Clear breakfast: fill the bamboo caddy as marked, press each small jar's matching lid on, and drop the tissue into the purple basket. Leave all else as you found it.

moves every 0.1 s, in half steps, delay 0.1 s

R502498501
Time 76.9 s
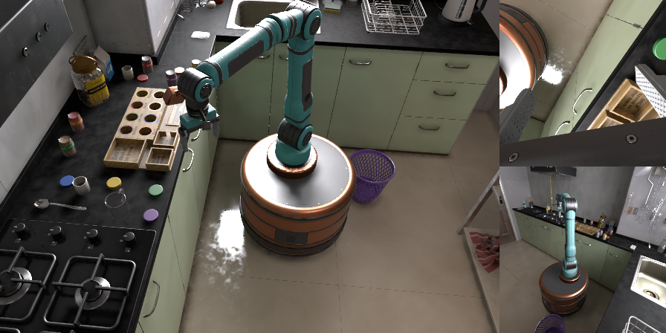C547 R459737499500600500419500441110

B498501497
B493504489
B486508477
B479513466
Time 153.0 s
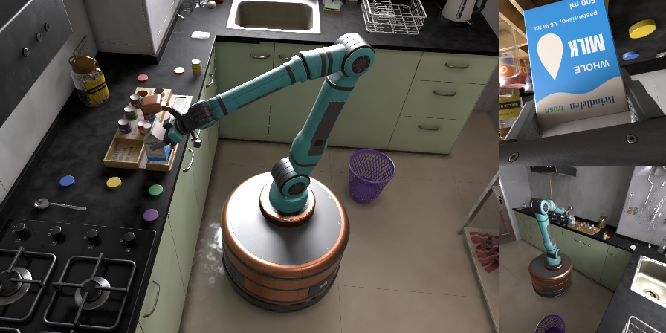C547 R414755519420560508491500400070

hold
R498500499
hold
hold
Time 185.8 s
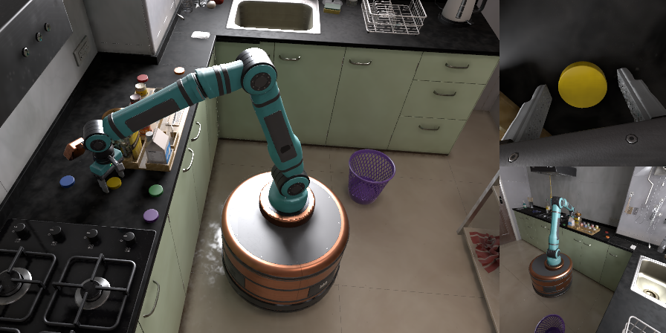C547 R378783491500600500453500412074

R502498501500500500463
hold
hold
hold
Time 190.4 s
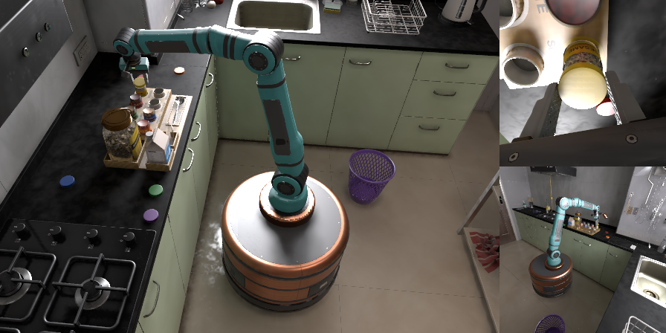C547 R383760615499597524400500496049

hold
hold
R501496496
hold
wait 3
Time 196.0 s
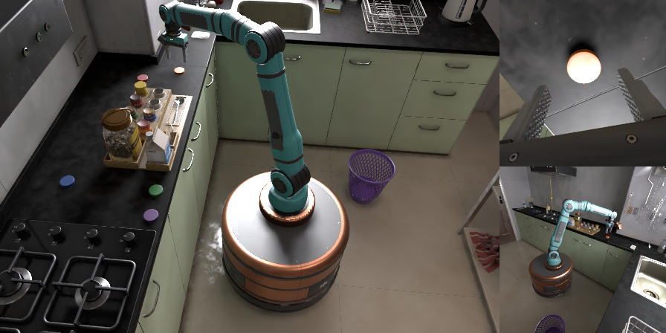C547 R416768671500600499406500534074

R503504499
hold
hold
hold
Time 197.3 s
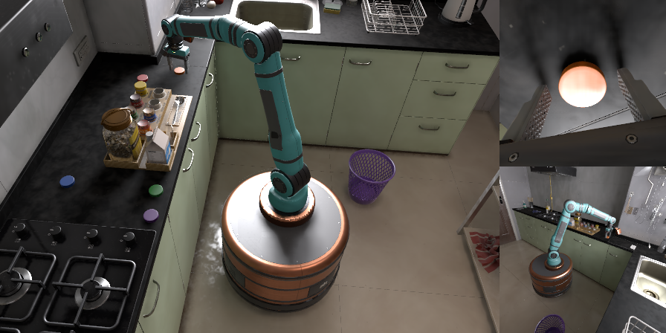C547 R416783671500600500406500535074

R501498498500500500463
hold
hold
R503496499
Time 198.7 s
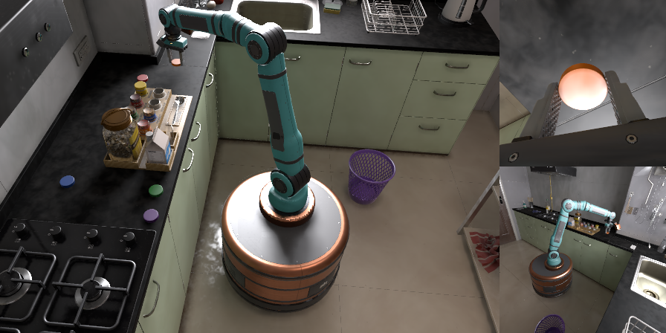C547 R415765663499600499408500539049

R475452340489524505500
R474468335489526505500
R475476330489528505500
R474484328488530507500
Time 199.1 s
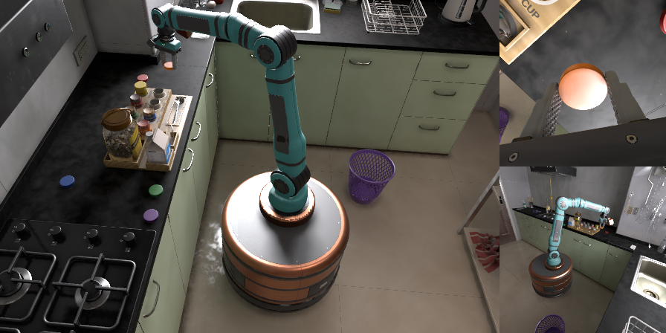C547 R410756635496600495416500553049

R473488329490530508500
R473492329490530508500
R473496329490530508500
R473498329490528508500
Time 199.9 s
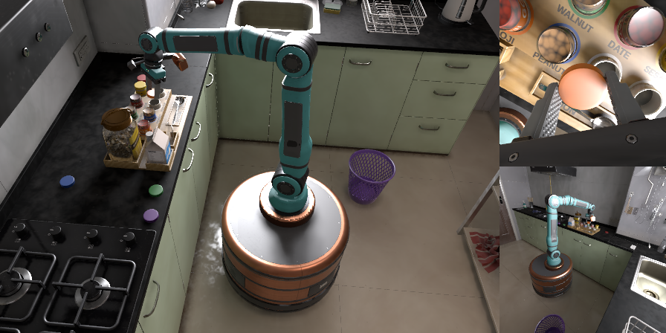C547 R401754579484598489438499579049

R476516350494518506500
R483530388497512505500
R489536429498508503500
R496528466
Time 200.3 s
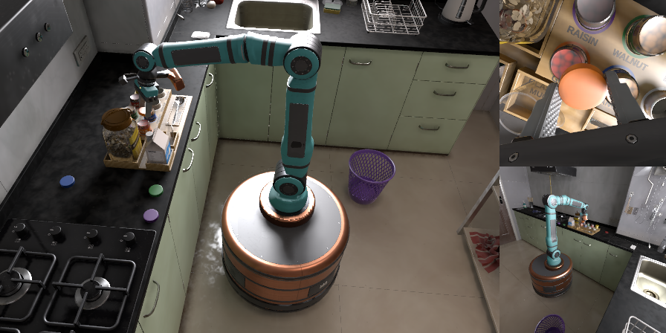C547 R397757556480597488446499584049

hold
hold
hold
hold
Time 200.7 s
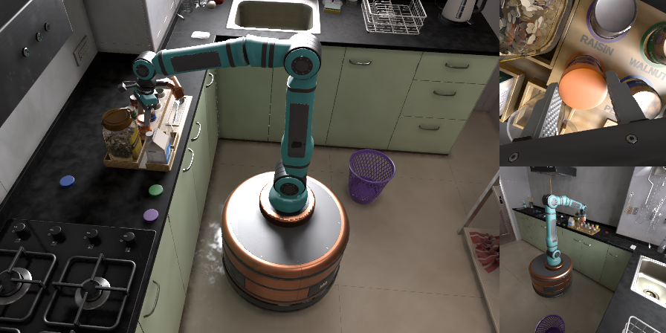C547 R397760554480597488447500585049

hold
R501506498
R499512497499500502500
R498510496
R496504495
R494500494
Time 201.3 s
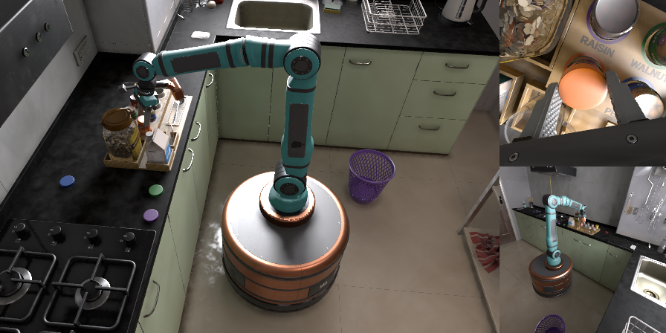C547 R397762554479597487447500585049

R493500493501500498500
R496504495507500490500
R499510497513500480500
R501514498520500470500
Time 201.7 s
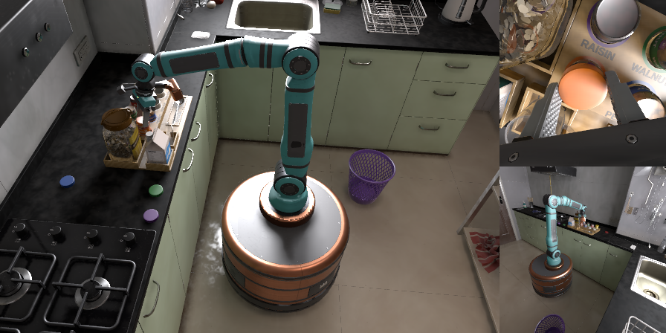C547 R396762553481597488447500585049

R503518499522500467500
R503526499515500474500
R503530499
R503530499
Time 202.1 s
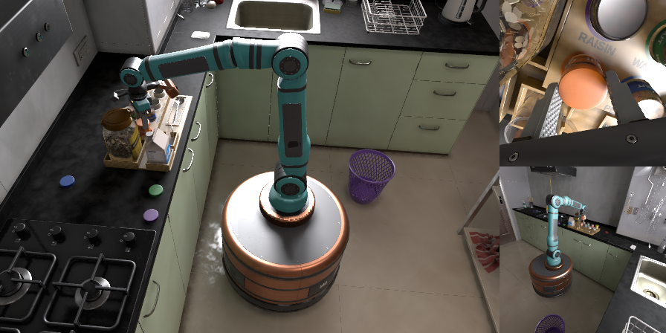C547 R396764553498600499447500585049

R501526498501500498500
R501516498
R501506498
R503496499
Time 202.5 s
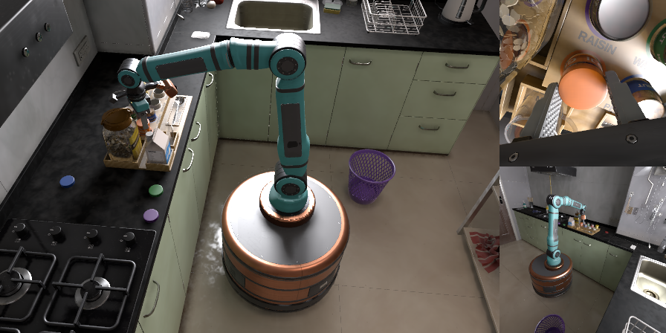C547 R396765553500600500447500585049

R503488499
hold
R504488498
hold
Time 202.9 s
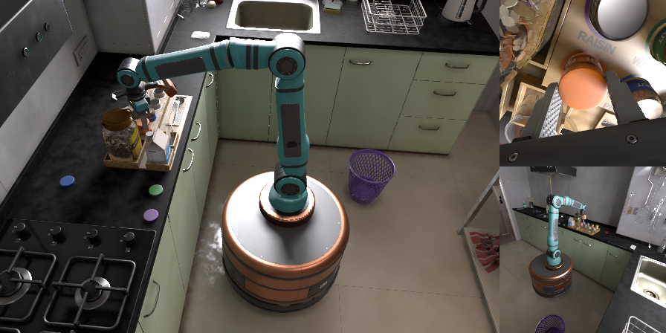C547 R396764553500600500447500585049

hold
R501496498
hold
R501498498
R501502498
R501504498
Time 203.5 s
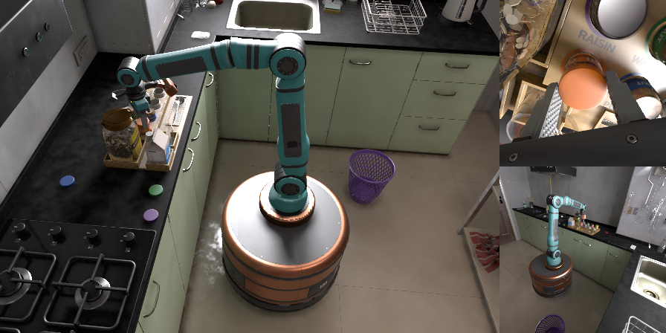C547 R396763553500600500447500585049

hold
R501500498500500500514
hold
hold
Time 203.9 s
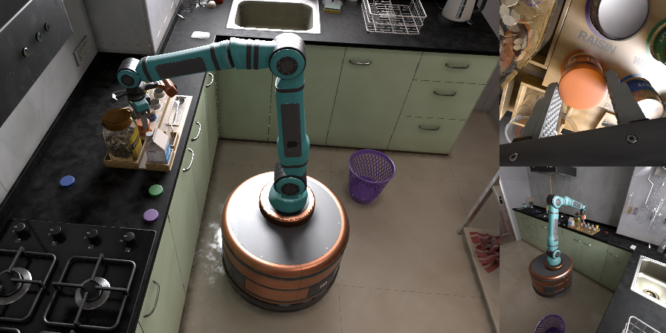C547 R396764553500600500447500585057

hold
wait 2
R501472498
R501442498
R503400499
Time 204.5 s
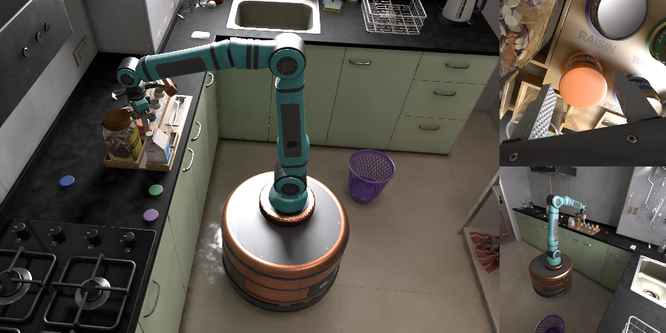C547 R396762553500600500447500585063

R504370498
R504350498
R499344494
R479354477500498500500
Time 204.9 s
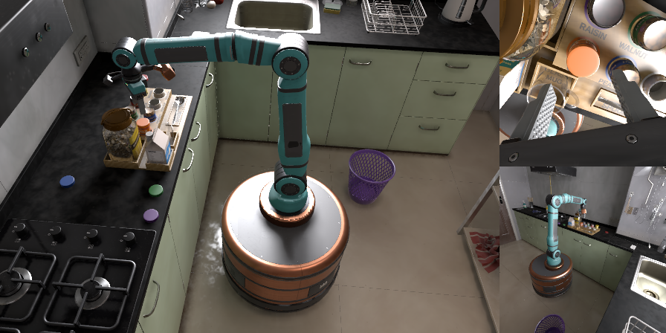C547 R396741553500600500447500585063

R454372453
R426408423500496500500
R408438399500494500500
R401466380500492500500
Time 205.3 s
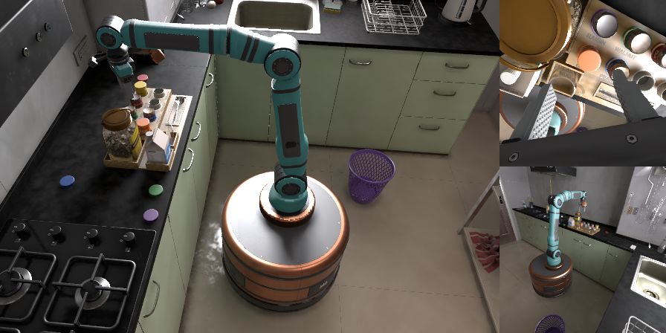C547 R388721545500600500446500584063

R404482370500492500500
R411494363499492502500
R421500357499492502511
R437506351499492502500
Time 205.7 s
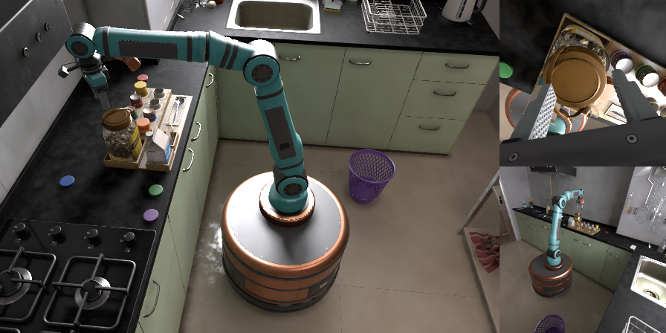C547 R372718524500600500442500581063

R458510346499492502500
R486516343499490502500
R514522344499490502500
R547528352498490499500
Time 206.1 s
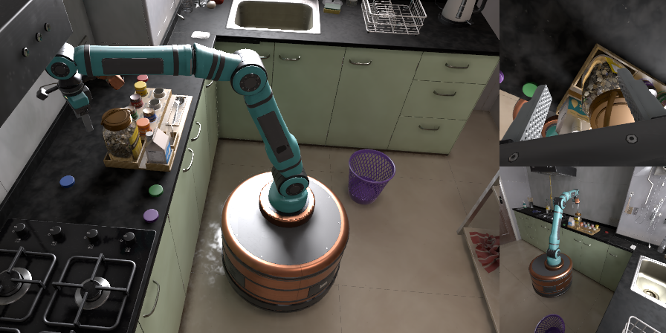C547 R366720499500600501438499579074

R571536362498490499500
R592544378498490499500
R608550394499490502500
R618556408499492502500
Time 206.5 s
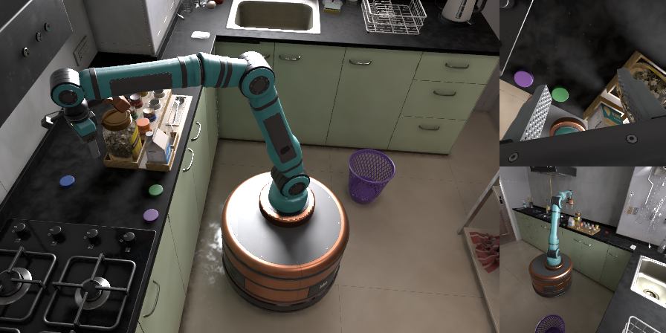C547 R377727476500600501434500575074

R625564419499492502500
R624574431498492499500
R623584440498492499500
R617596450498492499500
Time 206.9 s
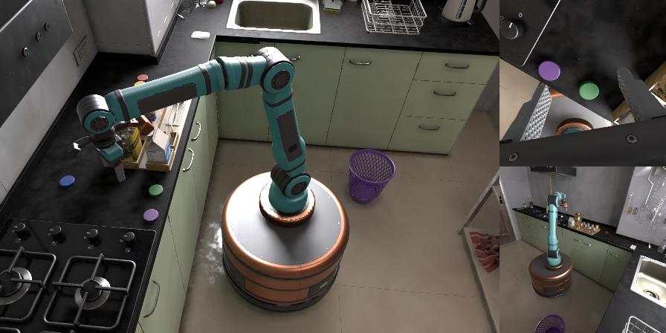C547 R399740461499600500430499571074

R607608458498492499500
R585618469
R564620480500494500500
R539602487
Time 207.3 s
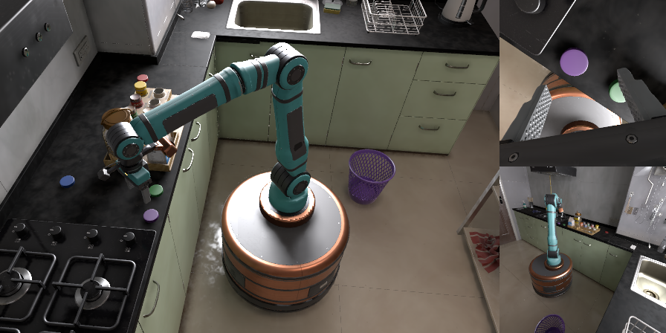C547 R413757456499600500428499569074

R523574494
R511540498
R506518502
R503504502
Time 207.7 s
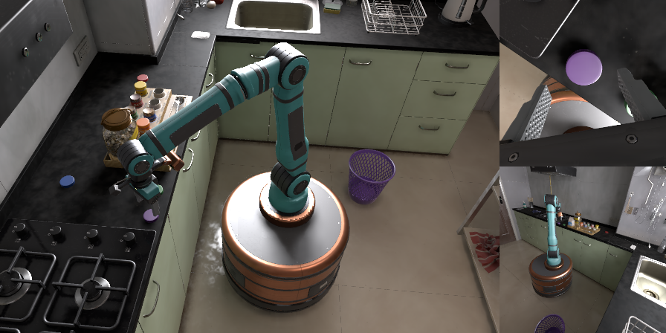C547 R417769454499600500427499568074

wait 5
R501498503
hold
hold
hold
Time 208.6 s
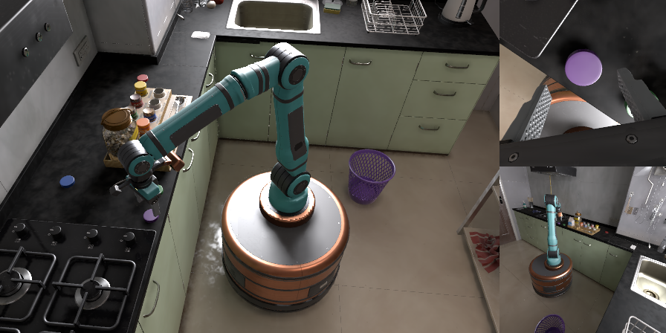C547 R417770455499600500427499568074

R503514502
R502532504499500497500
R502552504
R502562501
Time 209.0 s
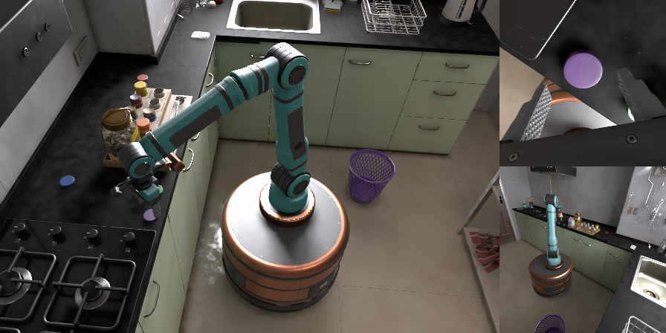C547 R417773455500600500427500568074

R502556501
R503542499
R502522501
hold
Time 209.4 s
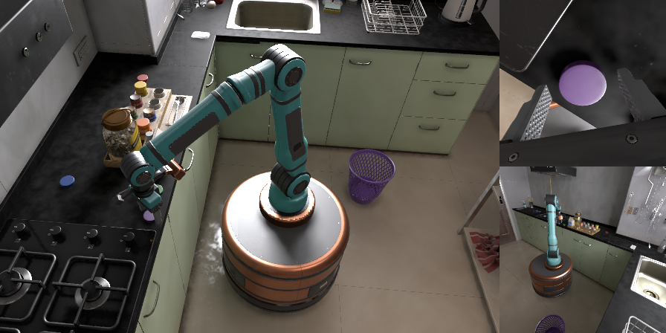C547 R417782455501600500427500568074

R502500501
R502498501499500502463
hold
hold
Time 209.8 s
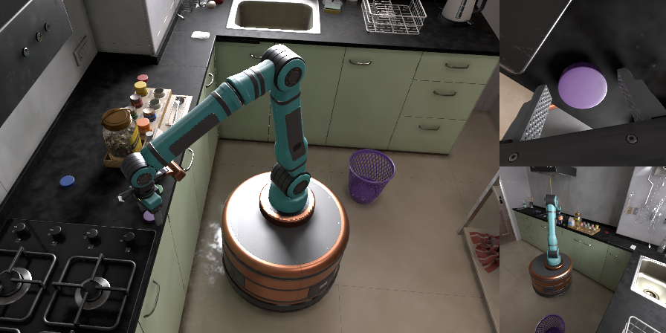C547 R417783455500600500427500568064

hold
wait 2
R502470501
R502438501500498500500
R502392504
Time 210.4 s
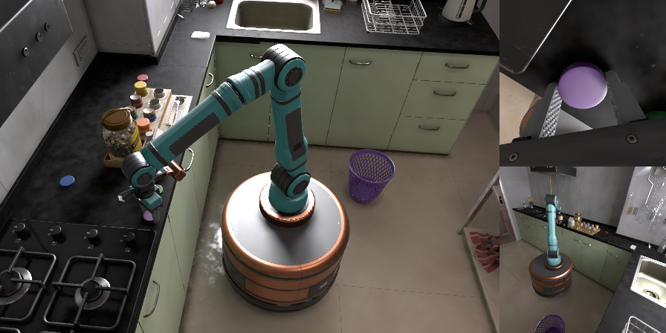C547 R417782455500600500427500568049

R503362507499496502500
R501342513498494503500
R501334520495492504500
R501334532495492504500
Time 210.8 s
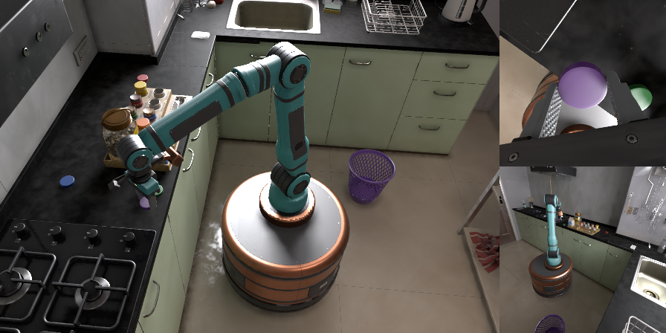C547 R417762456499600499425500566049

R501336546495490504500
R499344567495490504500
R499356585495490504500
R493380610495490504500
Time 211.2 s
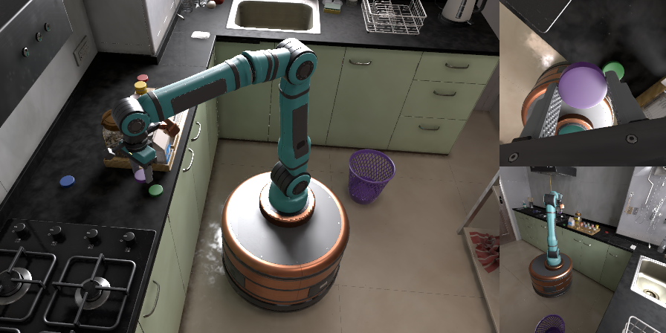C547 R417732464497600496421501562049

R488406631495488504500
R480440647495488504500
R473466657494488506500
R464486661496488507500
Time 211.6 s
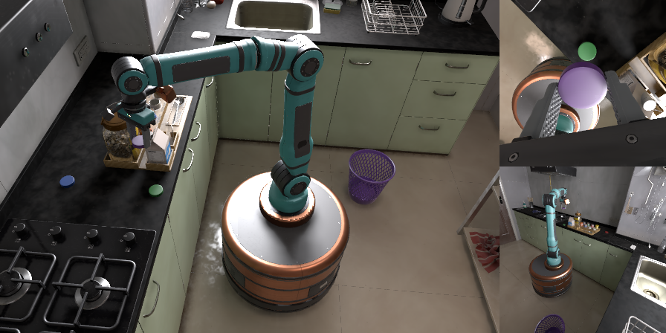C547 R415718482496600492418501557049

R454496661496488507500
R446498659497488505500
R439500656495488504500
R431500653495488504500
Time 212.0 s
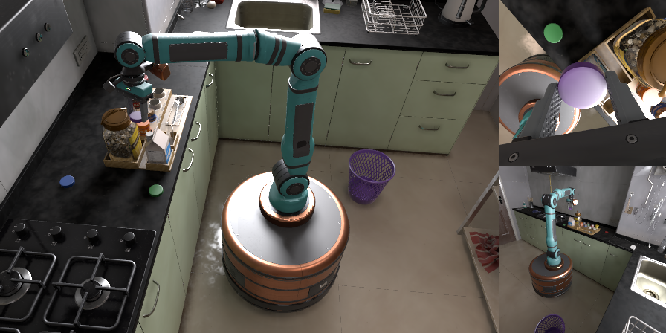C547 R407716509493599488414501550049

R422502648495488504500
R416512643495490504500
R411526635495490504500
R414558620495490504500
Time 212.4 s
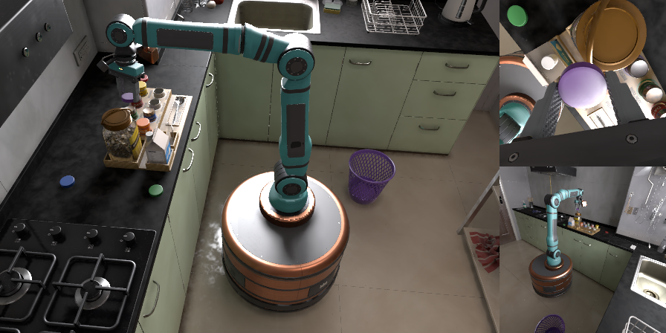C547 R395716534493598483410501544049

R421592602495490504500
R437624574496490502500
R454644551496492502500
R470654531498492503500
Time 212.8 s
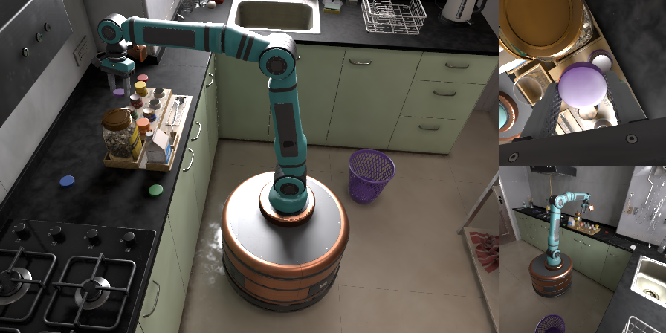C547 R381729552492598479408501538049

R483648518498494503500
R493620507
R499586502
R501548498
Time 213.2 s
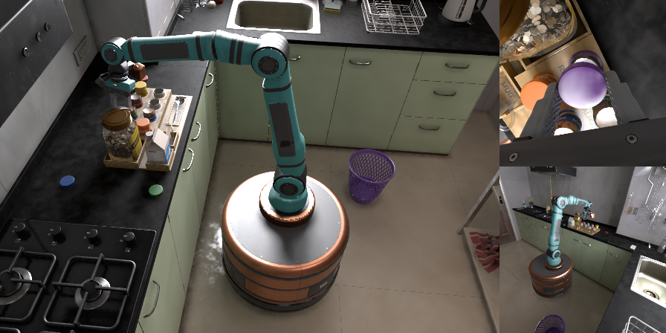C547 R377755556492597477406500535049

hold
hold
hold
hold
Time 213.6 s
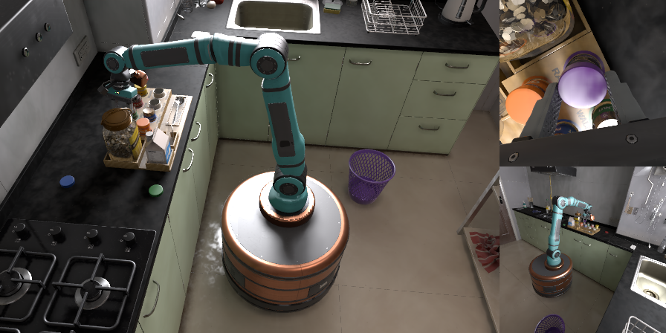C547 R377760556492597477406500535049

hold
hold
hold
R501498496
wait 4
R503504499
R502510501
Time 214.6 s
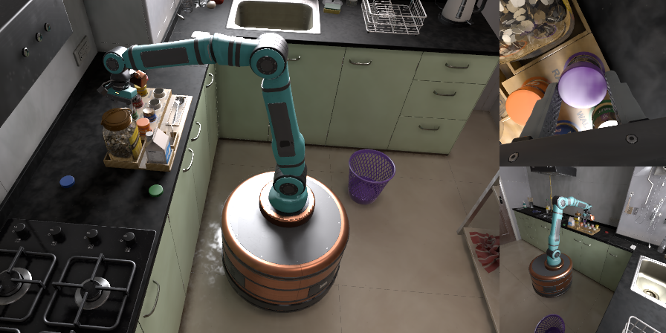C547 R377760556492597477406500535049

R501510498
R499504494
R499500490
R499498490
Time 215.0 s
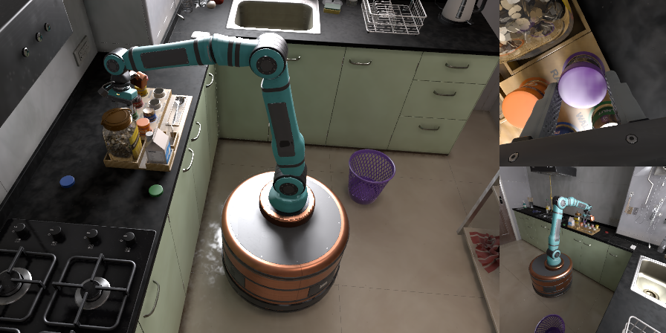C547 R377762556492597477406500535049

R500504493511498498500
R501510496522498493500
R501514498535500487500
R502518501538500486500
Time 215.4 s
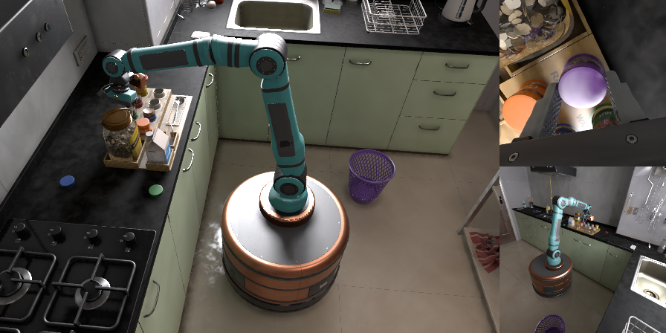C547 R377762555493598482406500534049

R503524499528500490500
R503528499
R503528499
R502526501501500498500
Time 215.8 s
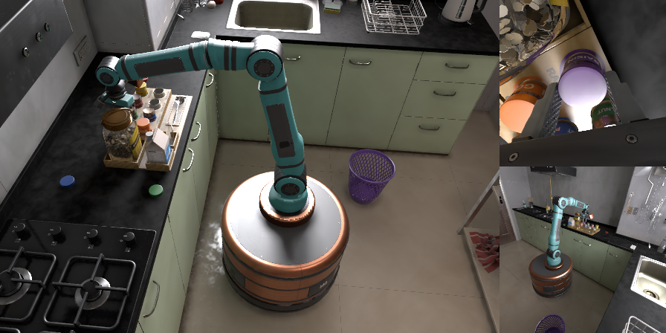C547 R377764555499600499406499534049

R502516501
R502504501
R503496499
R503488499
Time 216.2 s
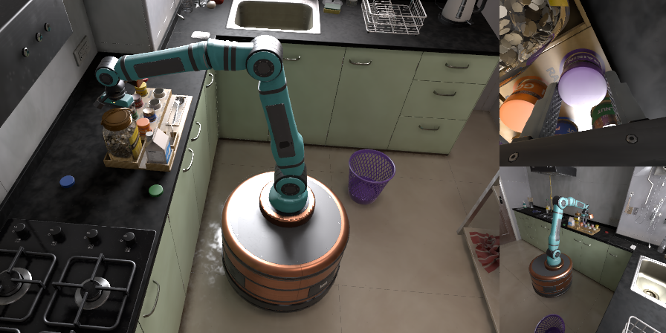C547 R377764555500600499406500534049

R503486499
hold
hold
hold
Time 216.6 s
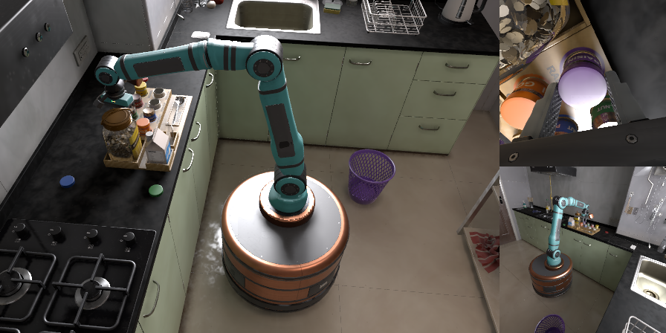C547 R377763555500600500406500534049

hold
R501502498
R501506498
hold
R501502498500500500514
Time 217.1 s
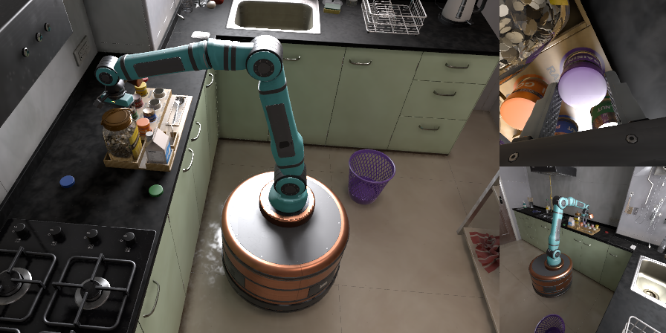C547 R377764555500600500406500534049

hold
hold
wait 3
R503474499
R497448498
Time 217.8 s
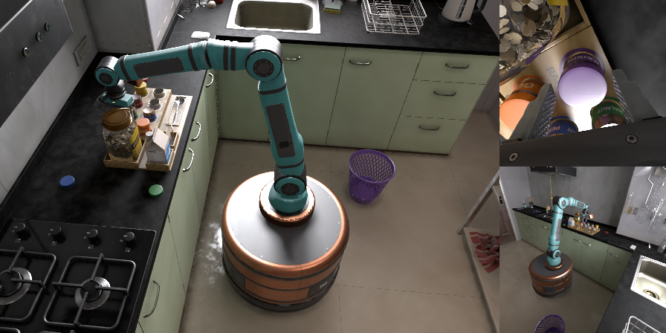C547 R377764555500600499406500534063

R469424496500496500500
R434420491500492500511
R394436483500486500500
R372456473500482500500
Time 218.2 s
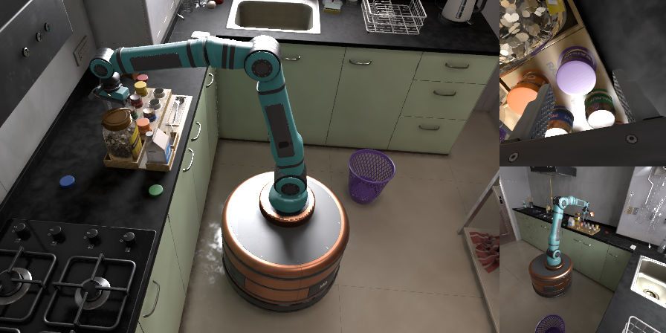C547 R370753555500600499405500532074

R360474458500480500500
R359486441500478500500
R369496423500476500500
R382502403500474500500
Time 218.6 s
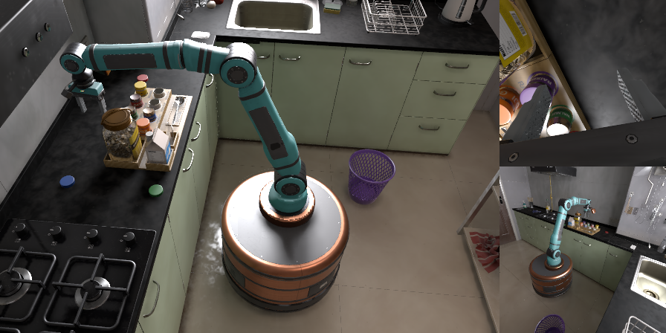C547 R348748548501600500402501520074

R405508383501472503500
R427514366501472503500
R456520356499472502500
R479528350499474502500
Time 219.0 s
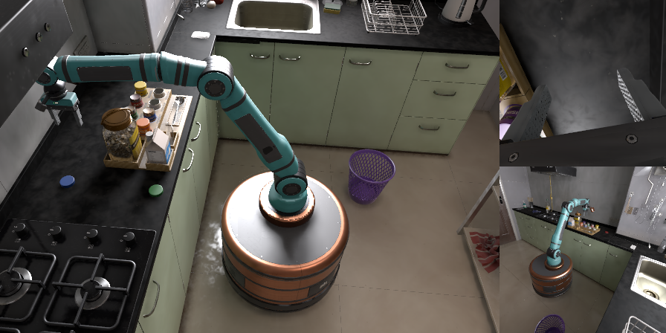C547 R333750532500600500400500507074

R499538351499476502500
R516548355499478502500
R524562372500480500500
R527572396498482499500
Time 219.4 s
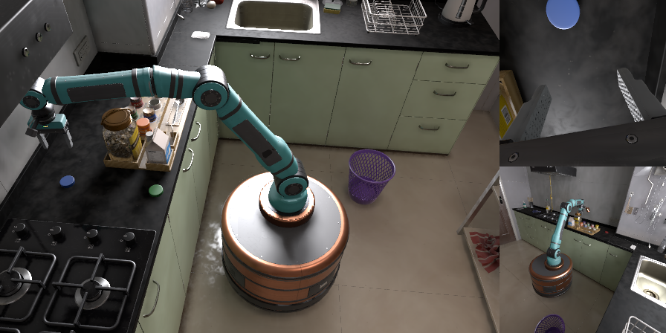C547 R331756507500600500400500492074

R522568430
R514556461497492501500
R508532484
hold
